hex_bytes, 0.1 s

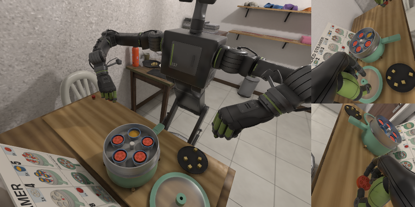R -200 450 623, 0 100 1, 55 1 -84, 17, tips 17 24 106, 17 68 107, 6 43 68, -10 41 60, -22 40 55. L 226 311 286, -1 100 -1, 99 1 -12, 9, tips 15 -29 124, 15 -64 125, 6 -43 75, -10 -40 66, -21 -39 59. Base. Camera 1378, 5 59 81, 100 -8 0

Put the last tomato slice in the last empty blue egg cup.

7F19257B28088027D9D88800800800800800800800800800800800800800800800800800800800800800E80800800800800800800800800800800800800800800800800800800
